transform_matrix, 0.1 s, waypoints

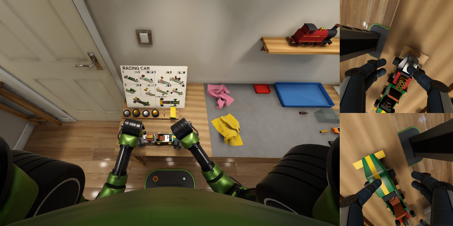R 326 -55 895, -23 8 -97, -92 30 24, 64, tips 0 -41 145, 12 40 146, -12 40 146. L 335 168 885, -23 -8 -97, 92 29 -24, 44, tips 0 31 145, 12 -30 147, -12 -30 147. Base. Head 0 62. Camera 96 0 1684, 47 0 -88, 0 -100 0
right matrix: -0.314 -0.922 -0.227 0.326 -0.949 0.304 0.079 -0.055 -0.004 0.241 -0.971 0.895; gripper: 0.064; thumb: 0.000 -0.041 0.145; index: 0.012 0.040 0.146; middle: -0.012 0.040 0.146
left matrix: -0.304 0.924 -0.231 0.335 0.953 0.295 -0.075 0.168 -0.002 -0.242 -0.970 0.885; gripper: 0.044; thumb: 0.000 0.031 0.145; index: 0.012 -0.030 0.147; middle: -0.012 -0.030 0.147
base: 0.000 0.000 0.000
head: 0.000 1.084

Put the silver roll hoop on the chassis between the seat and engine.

right matrix: -0.742 -0.666 -0.068 0.326 -0.622 0.647 0.441 -0.060 -0.250 0.370 -0.895 0.910; thumb: 0.000 -0.042 0.145
left matrix: -0.052 0.987 -0.151 0.432 0.997 0.061 0.057 0.111 0.065 -0.147 -0.987 0.901; thumb: 0.000 0.032 0.146
head: -0.007 1.081
